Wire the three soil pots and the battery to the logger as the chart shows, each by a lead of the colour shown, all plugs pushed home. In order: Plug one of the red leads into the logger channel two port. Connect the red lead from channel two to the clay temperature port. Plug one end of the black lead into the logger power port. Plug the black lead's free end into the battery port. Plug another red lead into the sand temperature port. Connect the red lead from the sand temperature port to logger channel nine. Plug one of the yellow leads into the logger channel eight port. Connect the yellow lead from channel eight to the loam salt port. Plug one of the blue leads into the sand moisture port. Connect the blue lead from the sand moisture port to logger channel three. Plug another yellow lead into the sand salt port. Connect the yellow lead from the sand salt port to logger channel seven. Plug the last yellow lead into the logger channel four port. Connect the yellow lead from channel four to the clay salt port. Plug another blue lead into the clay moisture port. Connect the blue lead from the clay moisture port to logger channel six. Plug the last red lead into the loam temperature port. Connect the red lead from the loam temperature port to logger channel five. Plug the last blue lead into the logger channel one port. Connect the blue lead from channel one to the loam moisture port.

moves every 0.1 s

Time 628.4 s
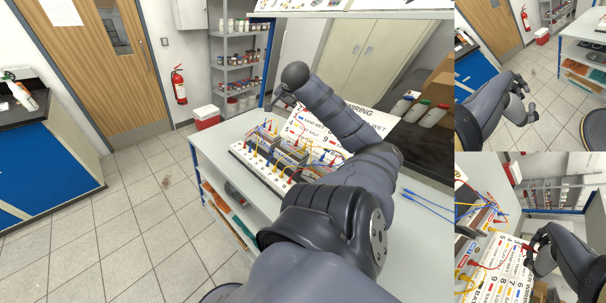C541 R564568401564571530458500591000t518536606i519555608m506545563r490543556l478542551e600571325 L369582254533594510528500404014t517473607i517432608m506457574r490459566l479461560e387551153 E454542

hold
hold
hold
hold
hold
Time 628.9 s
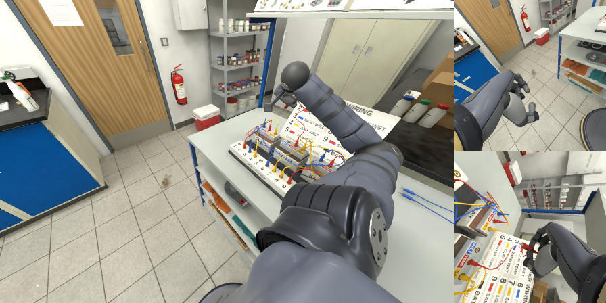C541 R564568401564571530458500591000t518536606i519556608m506545563r490543556l478542551e600571325 L369582254533594510528500404014t517473607i517432608m506457574r490459566l479461560e387551153 E454542

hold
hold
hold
E492500
E468500
E436500
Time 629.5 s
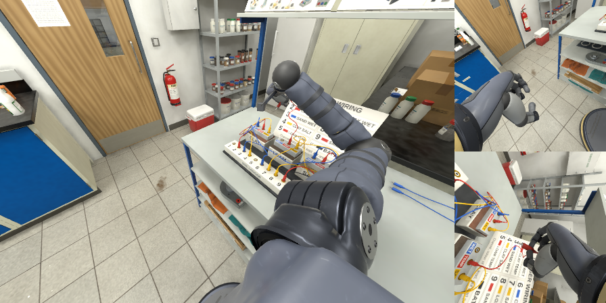C541 R557568403563571532455500589000t518536606i519555608m506545563r490543556l478542551e596571329 L368582249533594511532500405014t517473607i517432608m506457574r490459566l479461560e391551148 E452542

E407500
E394500
E402500
E428500
hold
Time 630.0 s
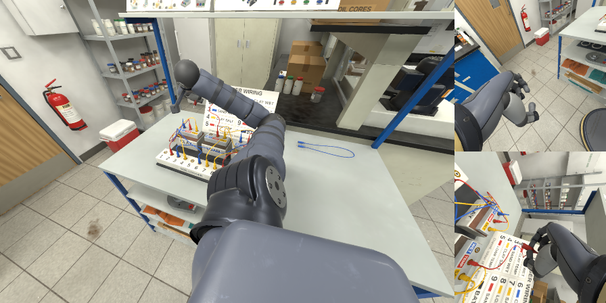C541 R463568408538571559416500554000t518536606i519556608m506545563r490543556l478542551e534571363 L377582179523594526575500434014t517473607i517432608m506457574r490459566l479461560e447551104 E422542

hold
hold
hold
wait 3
R501500500
R503500500 L500500499 B501500502
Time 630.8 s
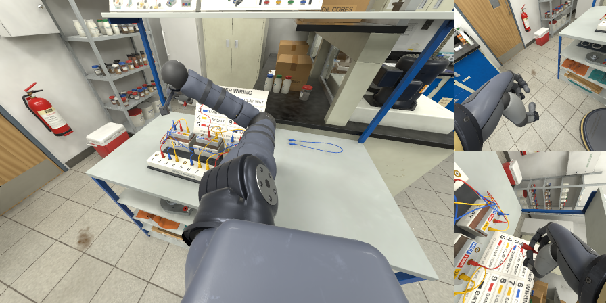C541 R458568406536571561414500551000t518536606i519555608m506545563r490543556l478542551e530571364 L379582175522594527577500436014t517473607i517432608m506457574r490459566l479461560e451551102 E420542

R504500500 L501500498 B502500504
R505500501500501500500 L501500496500499500500 B502500506
R507499501 L501500496 B503500508
R511499501500501500500 L502500495500499500500 B504500510
R513500501500501500500 L502500495500499500500 B505500512
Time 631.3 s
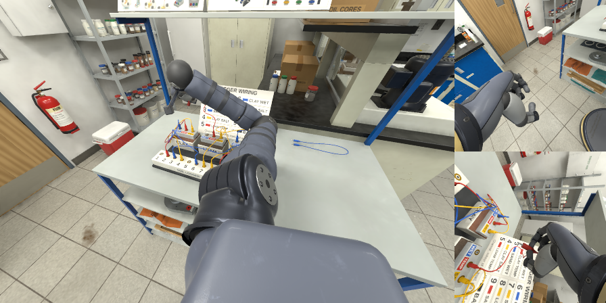C541 R462568407537571560415500553000t518536606i519555608m506545563r490543556l478542551e532574363 L380582173521594527578501437014t517473607i517432608m506457574r490459566l479461560e452551102 E420542

R516500502500502500500 L502500496500499500500 B506500514
R519499503500503500500 L502500497 B506500515
R522500503500503500500t501516492i504482486 L501500497 B507500517
R525500503500503500500 L501500497500499500500 B508500518
R527500503500503499500 L501500497 B508500519
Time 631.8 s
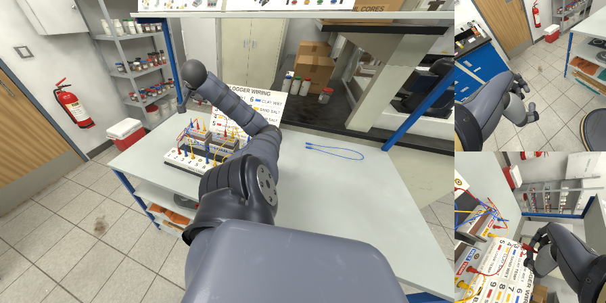C541 R473568408539571558417499556000t518536606i519556608m506545563r490543556l478542551e536580360 L380582171521594527579501438014t517473607i517432608m506457574r490459566l479461560e454551100 E420542

R529500503500503499500e513510490 L501500497 B508500520
R531500503500504500500 L502500497 B509500521
R532500503500504500500 L502500497500499500500 B509500522
R533500502500504500500 B509500523
R535499502500504500500 L500500498 B509500523
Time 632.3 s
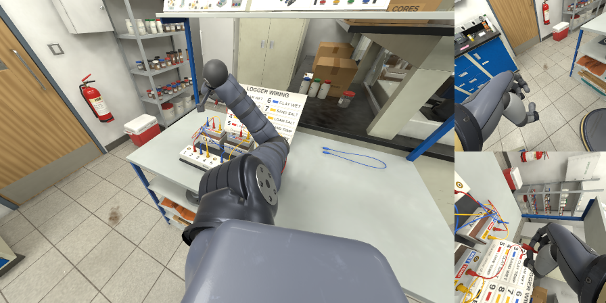C541 R492568410544571555422500562000t518536606i519556608m506545563r490543556l478542551e544587353 L381582170520594528579501439014t517473607i517432608m506457574r490459566l479461560e455552100 E420542

R536499502500505499500 B510500523
R537500501500505499500e512509487 B510500524
R536500500500504500500e513509486 L500500499 B510500524
R537500499500504500500 B510500523
R538500499500505500500 L500500500 B509500523
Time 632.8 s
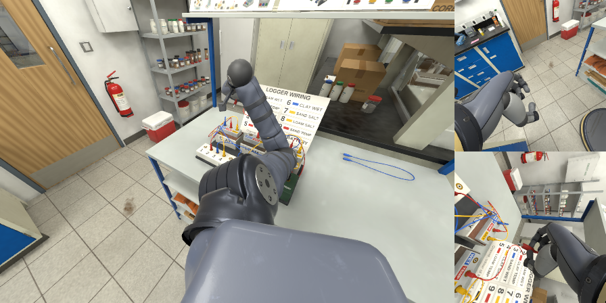C541 R513568410548571551427500569000t518536606i519556608m506545563r490543556l478542551e550593346 L381582170520594528579501439014t517473607i517432608m506457574r490459566l479461560e456552100 E420542

R537500499500505499500 B509500523
R536500498500505499500 L500500501 B509500522
R535500497500505500500 L500500502 B509500520
R533500497500504500500 L499500502 B508500519
R532499497500504500500 L499500502500501500500 B508500519
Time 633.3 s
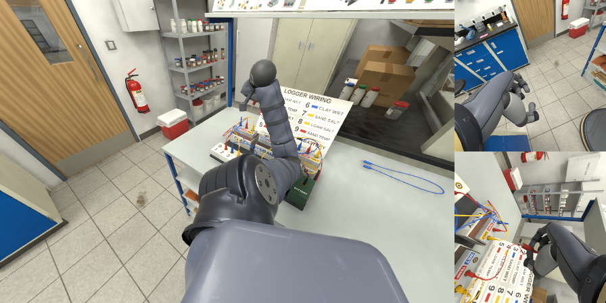C541 R533568409553571547434500575000t518536606i519556608m506545563r490543556l478542551e554597339 L381582170521594528579500439014t517473607i517432608m506457574r490459566l479461560e455552100 E420542

R530499496500504500500 L500500502 B507500517
R528500496500504499500 L499500503 B506500515
R526500496500504499500 L499499503 B506500514
R524500496500503500500 L499499503500501500500 B505500513
R521500496500503500500 L498500503 B504500511
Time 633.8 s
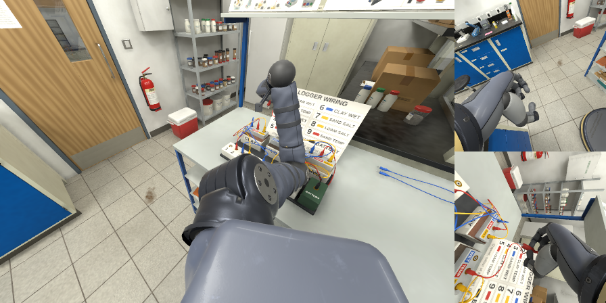C541 R548568407556571543439500579000t518536606i519556608m506545563r490543556l478542551e557599335 L380582172521594527578500438014t517473607i517432608m506457574r490459566l479461560e454552101 E420542

R518500496 L499500504500501500500 B504500508
R516500497500502500500 L499500504 B503500506
R513500498500502500500 L498500504500501500500 B502500505
R509500498 L498500504
R509500498500502500500 L499500504500501500500
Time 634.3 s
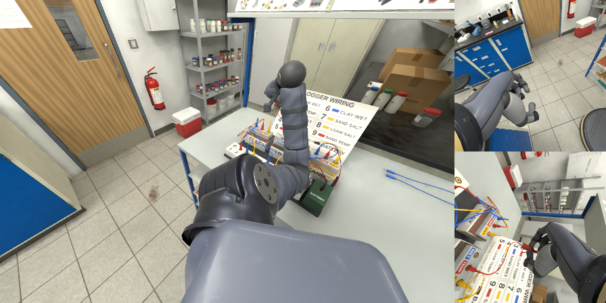C541 R555568405557571541441500581000t518536606i519556608m506545563r490543556l478542551e558599332 L379582174522594527577500437014t517473607i517432608m506457574r490459566l479461560e452551102 E420542

R511499498 L499500504
R511500498500501500500 L499499503 B501500499
R507500498 L499499502 B502500498
R503500499 L499500502500501500500 B503500498
R501500500 B503500497
